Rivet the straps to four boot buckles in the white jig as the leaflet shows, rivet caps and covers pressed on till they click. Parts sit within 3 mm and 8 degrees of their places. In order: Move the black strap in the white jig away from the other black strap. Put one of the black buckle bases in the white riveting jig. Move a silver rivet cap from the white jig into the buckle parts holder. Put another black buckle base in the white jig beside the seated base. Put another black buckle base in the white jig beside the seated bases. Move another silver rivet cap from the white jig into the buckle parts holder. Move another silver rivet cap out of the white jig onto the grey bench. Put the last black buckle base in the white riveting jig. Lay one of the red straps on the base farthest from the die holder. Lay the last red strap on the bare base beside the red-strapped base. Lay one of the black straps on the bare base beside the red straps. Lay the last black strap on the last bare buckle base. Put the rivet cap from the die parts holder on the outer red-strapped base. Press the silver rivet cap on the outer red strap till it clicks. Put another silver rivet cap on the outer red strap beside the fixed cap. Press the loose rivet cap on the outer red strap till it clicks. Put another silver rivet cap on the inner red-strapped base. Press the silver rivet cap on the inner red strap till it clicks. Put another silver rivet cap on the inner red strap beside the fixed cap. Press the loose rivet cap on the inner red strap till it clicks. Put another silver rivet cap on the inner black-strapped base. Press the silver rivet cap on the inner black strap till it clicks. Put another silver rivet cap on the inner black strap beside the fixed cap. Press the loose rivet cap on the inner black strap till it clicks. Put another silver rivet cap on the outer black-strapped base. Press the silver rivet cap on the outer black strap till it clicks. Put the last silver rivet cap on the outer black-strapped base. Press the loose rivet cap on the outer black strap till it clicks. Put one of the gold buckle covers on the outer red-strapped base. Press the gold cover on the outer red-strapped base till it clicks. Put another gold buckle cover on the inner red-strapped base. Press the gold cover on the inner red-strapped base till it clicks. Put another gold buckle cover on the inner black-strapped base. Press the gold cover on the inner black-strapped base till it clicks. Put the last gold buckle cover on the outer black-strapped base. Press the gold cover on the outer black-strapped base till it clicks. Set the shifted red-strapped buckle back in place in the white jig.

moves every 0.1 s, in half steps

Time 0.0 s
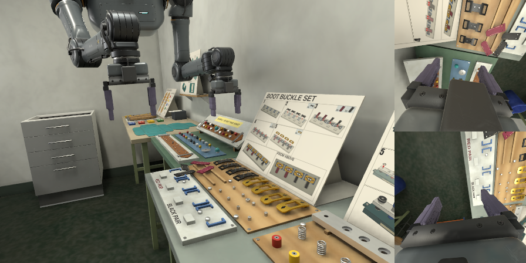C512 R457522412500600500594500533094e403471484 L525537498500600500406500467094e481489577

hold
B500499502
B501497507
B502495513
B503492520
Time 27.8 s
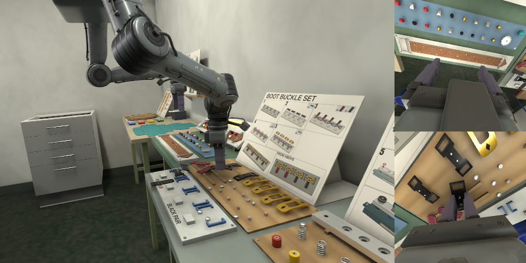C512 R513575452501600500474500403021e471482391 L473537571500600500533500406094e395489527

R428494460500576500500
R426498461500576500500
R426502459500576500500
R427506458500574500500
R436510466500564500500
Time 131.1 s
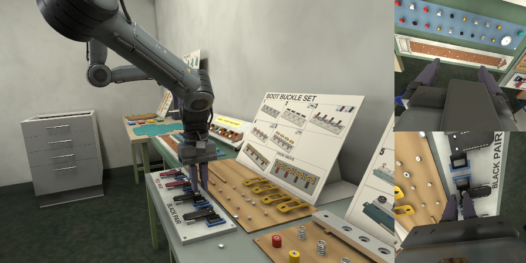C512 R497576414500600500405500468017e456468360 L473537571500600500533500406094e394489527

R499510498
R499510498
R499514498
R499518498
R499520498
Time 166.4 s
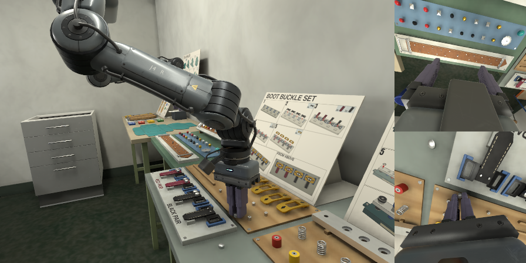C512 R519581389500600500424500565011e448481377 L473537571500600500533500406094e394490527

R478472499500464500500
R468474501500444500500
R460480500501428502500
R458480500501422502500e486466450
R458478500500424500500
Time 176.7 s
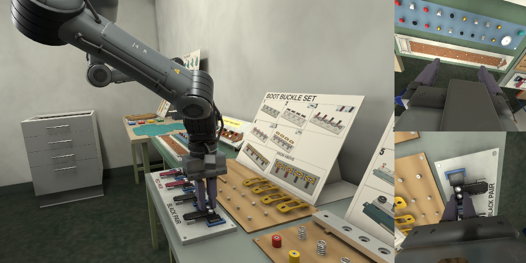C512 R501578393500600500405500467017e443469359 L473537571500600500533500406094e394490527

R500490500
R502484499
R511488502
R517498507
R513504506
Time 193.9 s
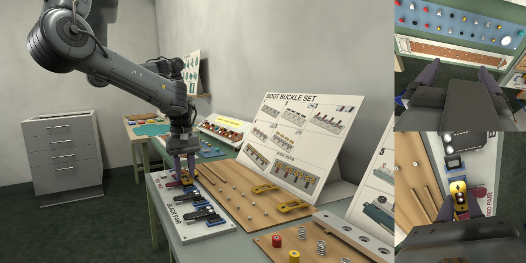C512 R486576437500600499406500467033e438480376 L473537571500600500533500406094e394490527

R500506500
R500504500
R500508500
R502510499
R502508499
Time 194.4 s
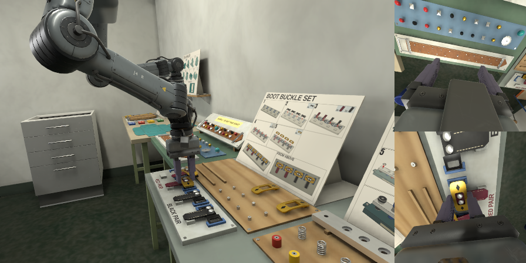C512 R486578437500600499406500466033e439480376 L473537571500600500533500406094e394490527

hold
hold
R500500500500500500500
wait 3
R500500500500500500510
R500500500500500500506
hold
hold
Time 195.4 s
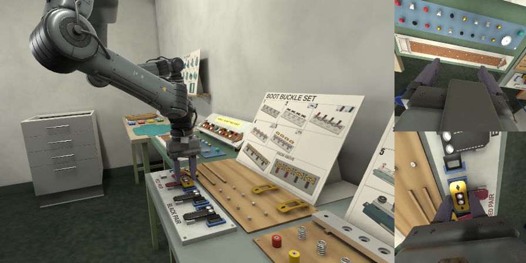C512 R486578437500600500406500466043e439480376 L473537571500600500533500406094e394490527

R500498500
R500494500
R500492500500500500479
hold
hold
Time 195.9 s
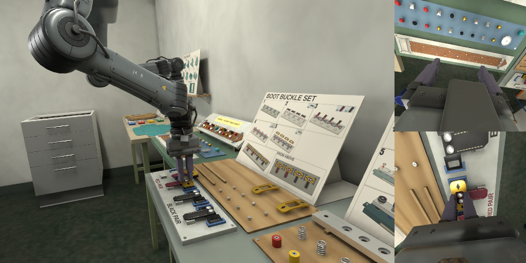C512 R486576437500600500406500466018e439480376 L473537571500600500533500406094e394490527

hold
hold
R500504500
R500508500
R500510500
R500514500
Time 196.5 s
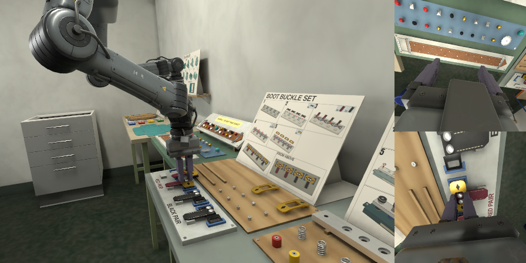C512 R486577437500600500406500466018e439480376 L473537571500600500533500406094e394490527

R500516500
R500520500
R501522502
R500524500
hold
hold
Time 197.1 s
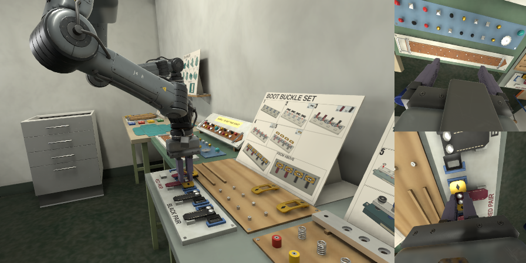C512 R486577437500600500406500466018e439480376 L473537571500600500533500406094e394490527

R500504500
R504486499500498500526
R521476494500484500500
R546474487500466500500
R574476480500446500500
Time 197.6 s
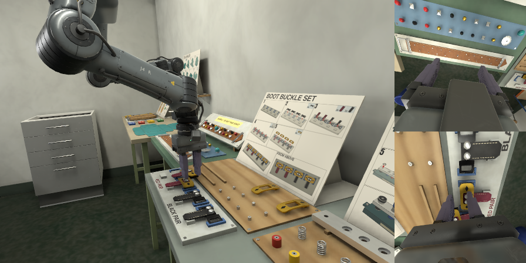C512 R493573435500600500414500449039e442480376 L473537571500600500533500406094e394490527

R589480474500432500500
R596484472500426500500
R596490472500426500500
R594498472500426500500
R594502472501426502500e585478505
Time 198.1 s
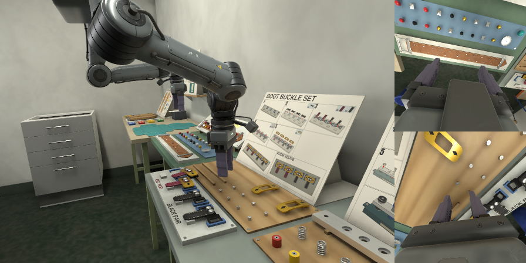C512 R519570428500600500468500405044e466477375 L473537571500600500533500406094e394490527

R595506474501426502500e579478514
R593512475500428500500
R583514476499436498500
R567514480500448500500
R546516486500464500500
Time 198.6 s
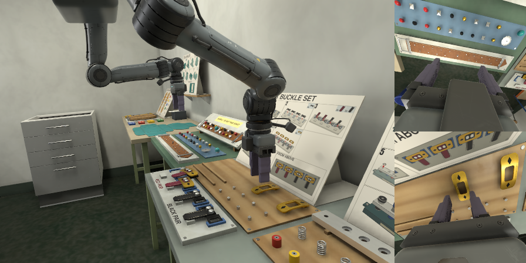C512 R541574421499600500526500403044e486471380 L473537571500600500533500406094e394489527

R528514494502478499500
R510508498500490500500
R502502499
hold
hold
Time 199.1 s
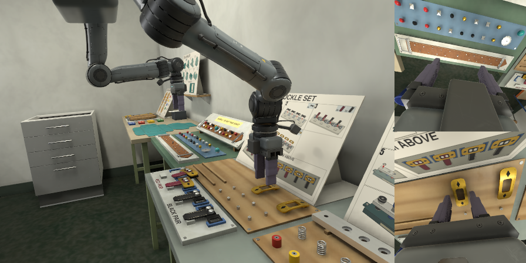C512 R544575421500600500533500405044e489470382 L473537571500600500533500406094e394489527

hold
hold
R500516500
R500530500500498500500
R499526503
R500514500
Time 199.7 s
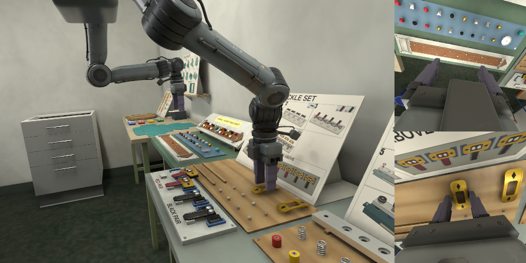C512 R543580421499600500533500406044e490471385 L473537571500600500533500406094e394489527

hold
hold
R500500500499500498478
hold
hold
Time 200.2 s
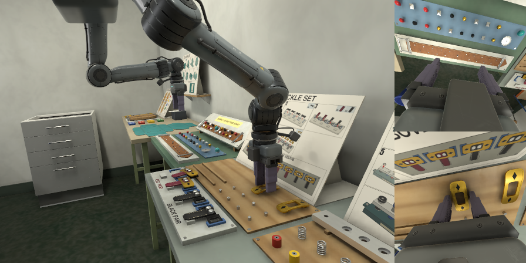C512 R544580421500600499533499406044e490471385 L473537571500600500533500406094e394489527

hold
hold
hold
hold
hold
R500494500
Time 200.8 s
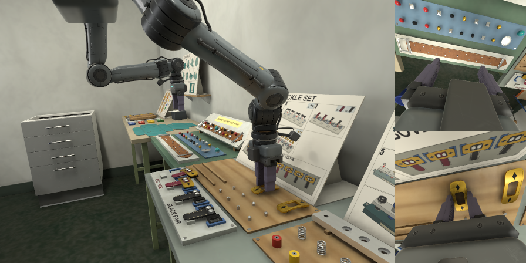C512 R544580421500600499533499406033e490471385 L473537571500600500533500406094e394489527

R498488501500504500500
R482482496501518502500
R461480493501534502500
R439480490500552500500
R424480489500568500500e422516456
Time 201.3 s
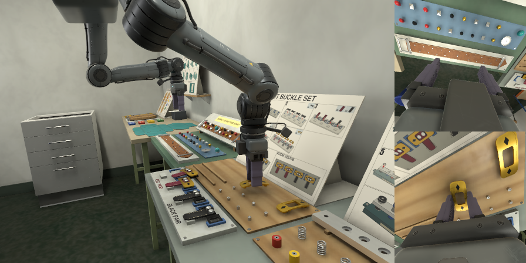C512 R533575419500600500502500400033e482472378 L473537571500600500533500406094e394489527

R419482487500574500500
R419488487500576500500
R419492489500576500500
R417498489500576500500
R419502489500576500500e408506487
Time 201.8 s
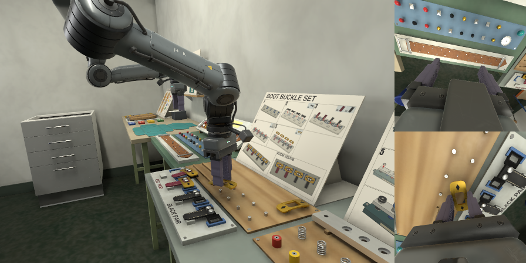C512 R511572416500600500435500424033e459475368 L473537571500600500533500406094e395490527

R421504488500572500500
R428508490500564500500
R443510491500554500500
R461510493500536500500
R477510496500520500500
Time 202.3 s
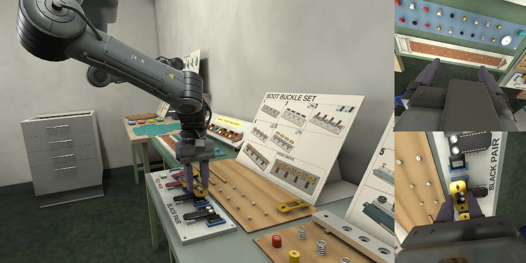C512 R495574413500600500406500465033e439474367 L473537571500600500533500406094e395490527

R491506499500510500500
hold
hold
R500504500
R498508501
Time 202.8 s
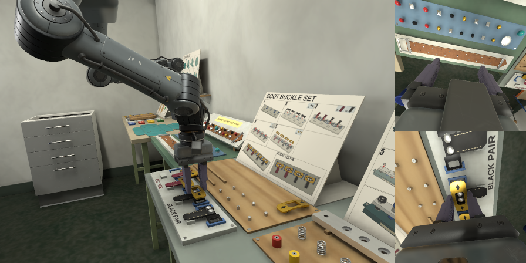C512 R494576413500600500405500468033e438474367 L473537571500600500533500406094e394490527

R500506500
R500504500
R500508500
R500510500
R500506500499500498500
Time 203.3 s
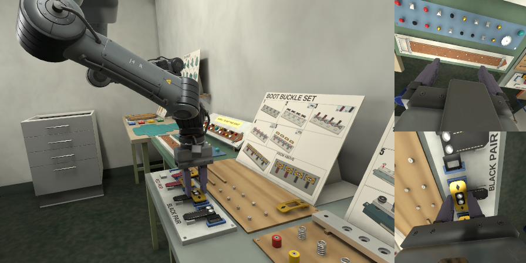C512 R494578413500600500405500467033e439475367 L473537571500600500533500406094e394490527

R500502500
hold
hold
R500500500
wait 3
R500500500500500500510
R500500500500500500506
hold
hold
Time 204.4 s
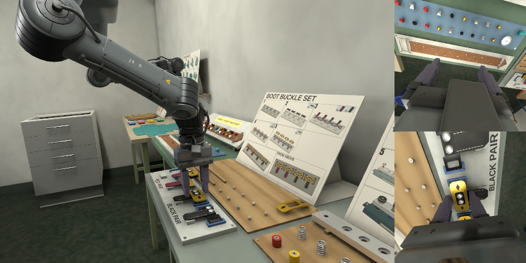C512 R494578413501600499405500467043e439474367 L473537571500600500533500406094e394490527

R500498500
R500494500
R500492500501500502479
hold
hold
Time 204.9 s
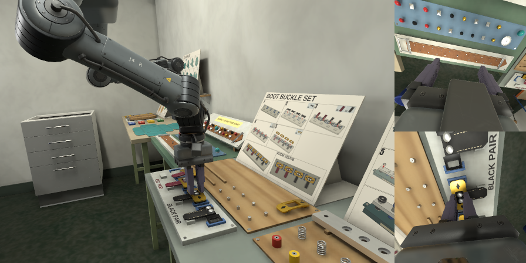C512 R494576413500600500405500467018e438474367 L473537571500600500533500406094e394490527

hold
R500502500
R500506500
R500508500
R500510500
R500512500
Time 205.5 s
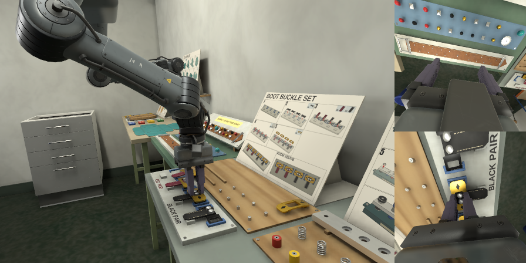C512 R494577413500600500406500467018e439474367 L473537571500600500533500406094e394489527

R500516500
R500520500
R500522500
R500524500
hold
hold
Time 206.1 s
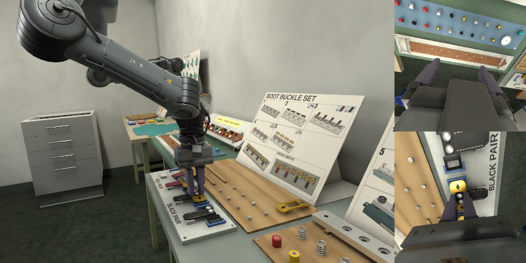C512 R494577413500600500406500467018e439475367 L473537571500600500533500406094e394489527

R500504500
R504486499499498498526
R523476494499482498500
R548472485500466500500
R574476475500448500500
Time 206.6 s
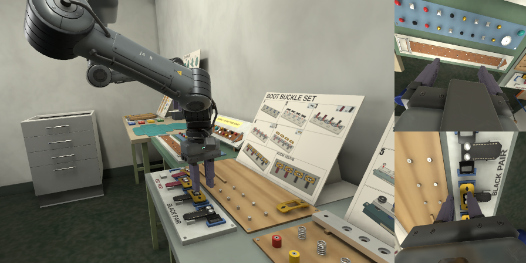C512 R501573411500600500413500450039e443474366 L473537571500600500533500406094e394490527

R590480472500432500500
R597484469500426500500e592486495
R599490468501426502500e588484502
R597498469501426502500e588482509
R599502468500426500500e586480514
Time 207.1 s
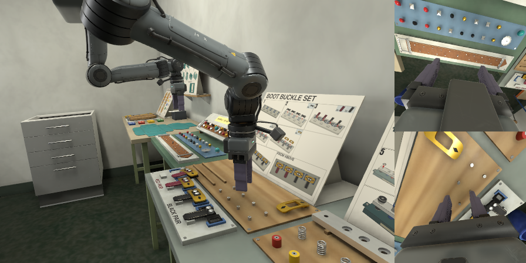C512 R528570402500600500467500406044e468470365 L473537571500600500533500406094e394490527

R597506469500426500500e583482523
R595510470500426500500e580484533
R584514474500434500500
R568516477500446500500
R545516484499464498500
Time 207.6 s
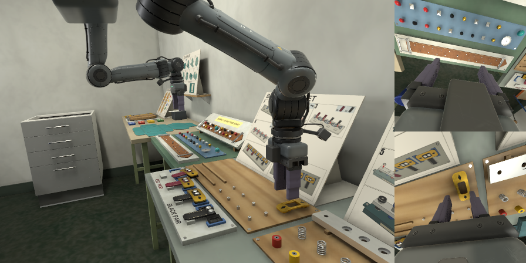C512 R551573395500600500526500403044e490465374 L473537571500600500533500406094e394490527

R526514490499478498500
R511510496
hold
R500500500
R499500498500500500500
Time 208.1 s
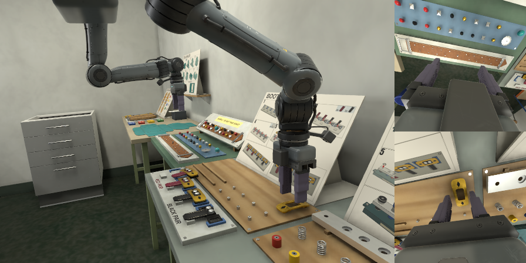C512 R554575394500600500532500405044e493465378 L473537571500600500533500406094e394490527

hold
hold
R498516501
R500530500
R501526502
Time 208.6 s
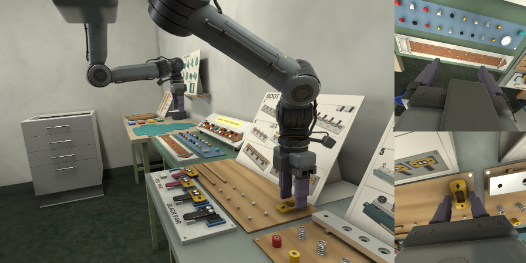C512 R554579394500600500532500405044e494466380 L473537571500600500533500406094e394490527

R501514502
hold
hold
R500500500500500500478
hold
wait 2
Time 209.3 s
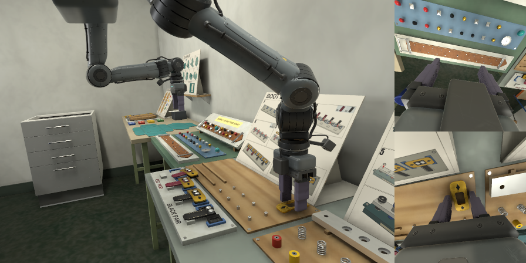C512 R554580394500600500532500405044e495466382 L473537571500600500533500406094e394490527

hold
hold
hold
hold
R500494500
R497488499500502500500
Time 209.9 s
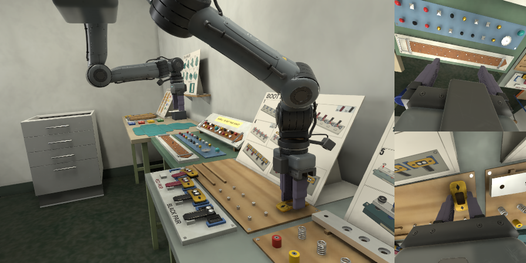C512 R554579394500600500532500405033e495466381 L473537571500600500533500406094e394490527

R482482496500516500500
R460478495500534500500
R436478493500554500500
R421480493500568500500
R416484492500574500500e416508450
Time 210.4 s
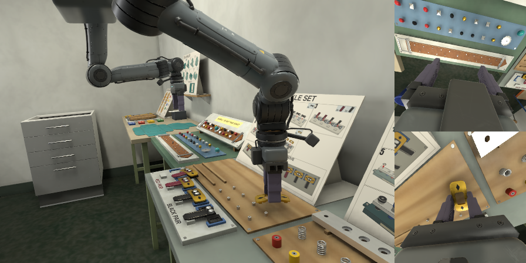C512 R538574393500600500487500401033e481466368 L473537571500600500533500406094e395490527

R416488492500576500500e415508460
R414492493502576499500e416504467
R416496492502574499500e418502474
R414502491501574502500e419504481
R416506492501574502500e419504489
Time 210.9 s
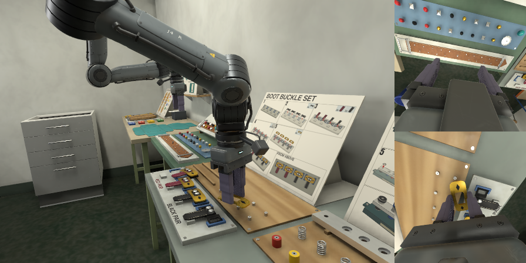C512 R515572390500600500425500434033e457468359 L473537571500600500533500406094e395490527

R427508492500566500500e424502496
R440510494500552500500e436502500
R461512497500536500500
R478510497500522500500
R491504499500510500500
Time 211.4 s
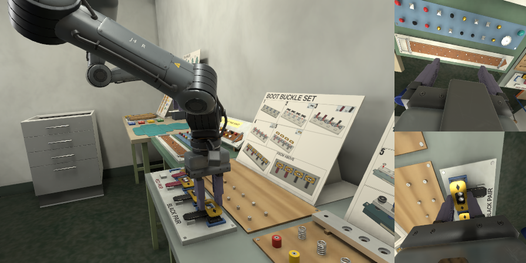C512 R503575389500600500406500467033e442468359 L473537571500600500533500406094e394490527

R497502499
hold
hold
R500502500
R500506500498498501500
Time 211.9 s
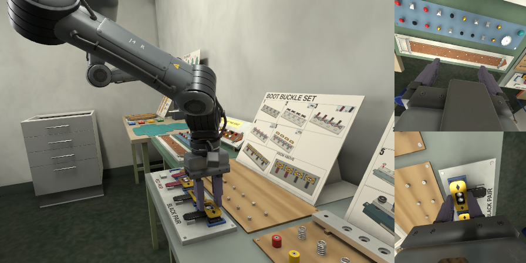C512 R502575389500600500406500467033e442468359 L473537571500600500533500406094e394490527

R501508502
R501506502
R500508500
R500510500
hold
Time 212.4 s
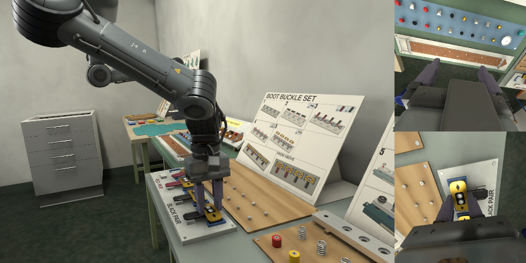C512 R502578389500600499406500466033e443469360 L473537571500600500533500406094e394490527

R500502500
hold
hold
R500502500500500500510
R500502500500500500506
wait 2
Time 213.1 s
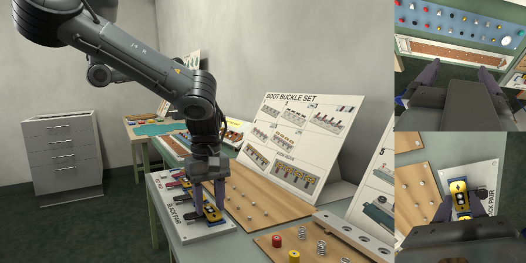C512 R503578389500600500406500466039e443469360 L473537571500600500533500406094e394490527

R500498500
R500492500
R499490498500500500479
hold
hold
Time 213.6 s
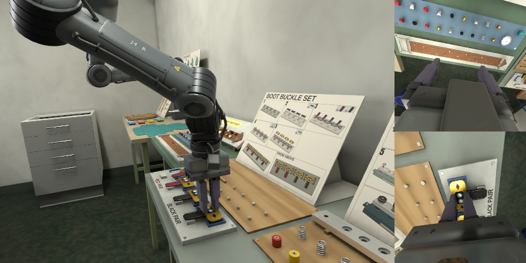C512 R502576389500600500406500467018e442469359 L473537571500600500533500406094e394490527

R501500502
R501502502
R500506500
R500508500
R500510500
R500514500
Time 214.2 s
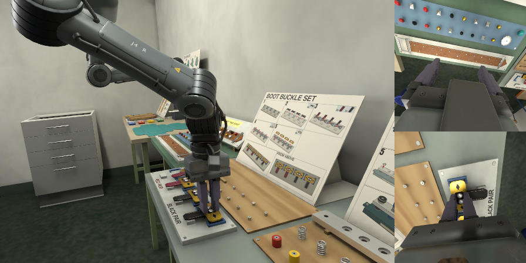C512 R503577389500600500406500466018e443469360 L473537571500600500533500406094e394490527

R498516501
R498520501
R498524501
R500524500
hold
hold
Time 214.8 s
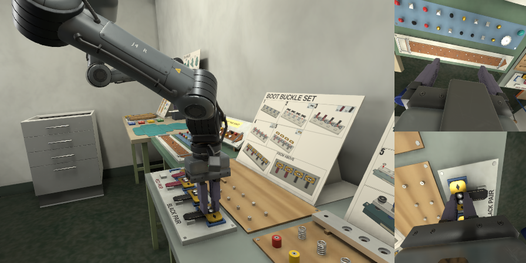C512 R503578389500600500406500466018e443469360 L473537571500600500533500406094e394489527

R498504501
R498484501499502498540
R496462499500500500540
R494444496500500500540
R489424493500500500540e477472477
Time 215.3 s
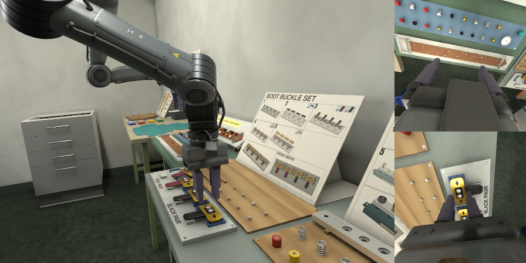C512 R501568389500600500406500467036e441466357 L473537571500600500533500406094e395490527

R483410495500500500540
R483414495500500500540
R487428494500500500537
R490452497
R495472498
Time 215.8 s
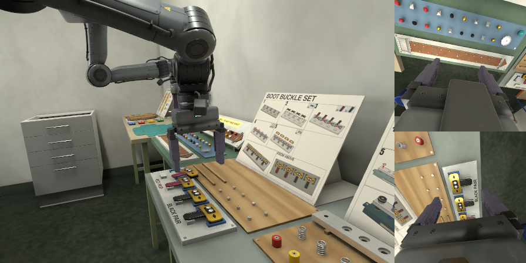C512 R498549387501600500406501467094e437458350 L473537571500600500533500406094e395489527

R498488501
hold
hold
hold
R497508522500498500460
R492516548500496500460
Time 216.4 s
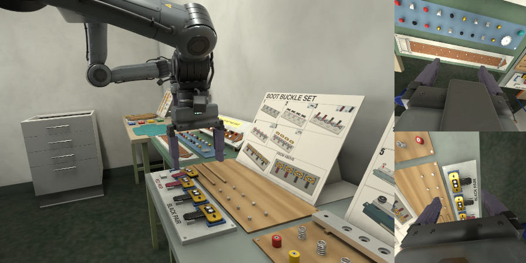C512 R497549389500600500406500466094e437458350 L473537571500600500533500406094e394489527

R489526574500494500460
R487532592502492499500e506550545
R487534600502492499500e502552552
R485534601502492499460e505548554
R487534598501492497500
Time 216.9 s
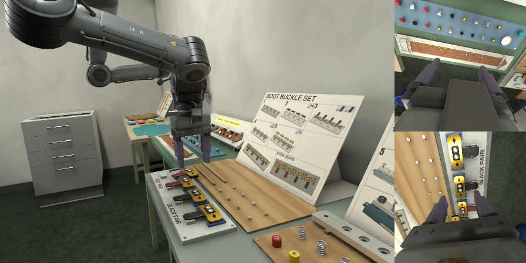C512 R494557414500600501409501460055e439471362 L473537571500600500533500406094e394489527

R487534598501492497500
R485534601500490500500
R487534600502490499500
R487534598502492499500
R485532595502492499500
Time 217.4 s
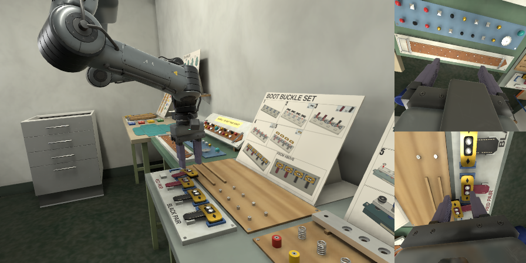C512 R490567441501600501412502452044e444480376 L473537571500600500533500406094e394490527

R487528588501492497500
R489524570501494497500
R493516545
R497510527500498500500
R498504513
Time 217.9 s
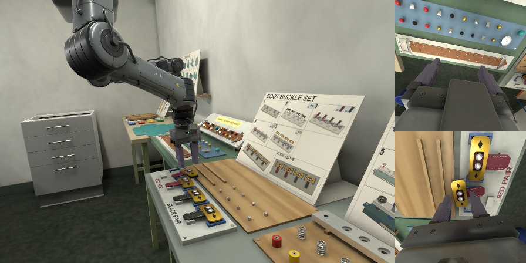C512 R487573458502600502415503448044e451484385 L473537571500600500533500406094e394490527

hold
hold
hold
hold
R500516500502502499500
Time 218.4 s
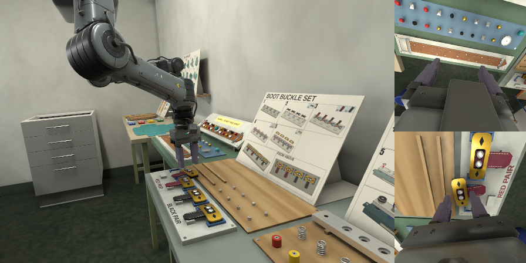C512 R487573459502600502415503448044e451484385 L473537571500600500533500406094e394490527

R500532500503502497500
R500526500
R500512500
R500506500
hold
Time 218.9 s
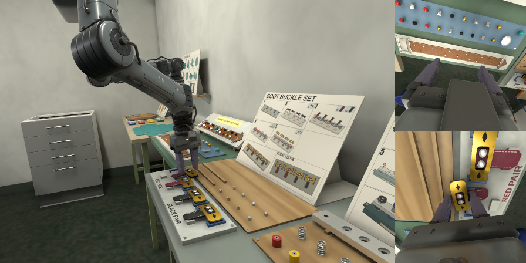C512 R487578459504600503415505448044e454484384 L473537571500600500533500406094e394490527

hold
R500500500500500500478
hold
hold
hold
